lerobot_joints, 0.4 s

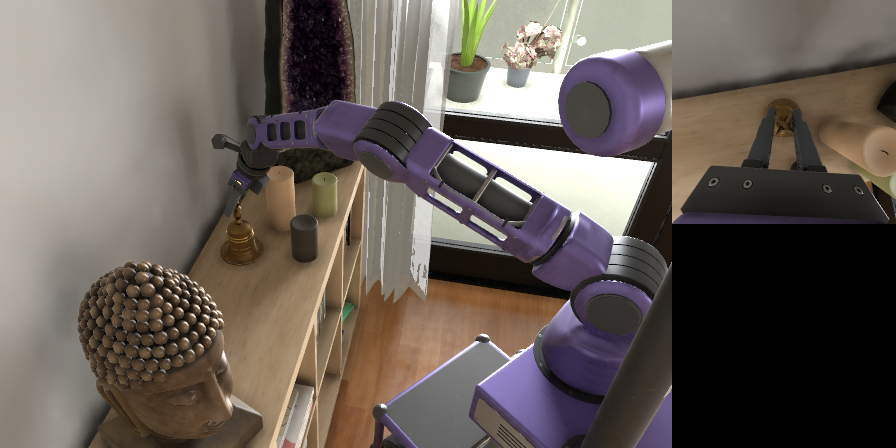R joints -26 66 -27 58 44 39 144, 755 197 792, 40 18 -90, 43 -90 1, 23. Torso joints 47. Camera -203 648 1609, 61 -47 -64, -60 -80 1
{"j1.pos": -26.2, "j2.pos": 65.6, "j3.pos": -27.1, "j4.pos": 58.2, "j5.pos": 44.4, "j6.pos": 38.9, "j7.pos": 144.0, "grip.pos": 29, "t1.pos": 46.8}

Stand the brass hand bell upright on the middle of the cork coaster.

{"j1.pos": -26.2, "j2.pos": 65.7, "j3.pos": -27.0, "j4.pos": 58.2, "j5.pos": 44.5, "j6.pos": 38.7, "j7.pos": 143.9, "grip.pos": 71, "t1.pos": 46.7}
